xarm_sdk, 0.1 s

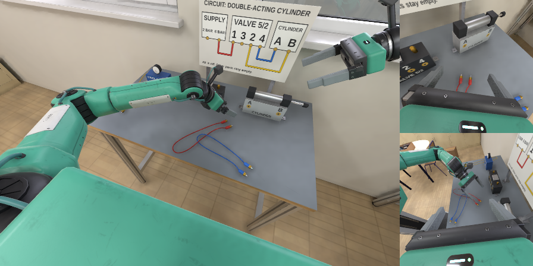R 590 -126 343, -5 82 -56, 100 4 -4, 110. L 634 86 126, 52 -51 -69, -71 -71 0, 110. Base. Camera 127 25 571, 58 20 -79, 33 -95 0
right.set_servo_cartesian([590.0, -126.4, 342.9, -176.2, -55.5, 89.2])
right.set_gripper_position(850)
left.set_servo_cartesian([633.8, 85.8, 126.1, -179.8, -46.7, -45.0])
left.set_gripper_position(850)
base.move(0.0, 0.0, 0.0)

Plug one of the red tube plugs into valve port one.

right.set_servo_cartesian([590.0, -126.2, 343.0, -176.2, -55.4, 89.2])
left.set_servo_cartesian([633.5, 86.3, 121.1, -179.8, -46.7, -45.0])
left.set_gripper_position(626)
base.move(0.0, -0.2, 0.0)
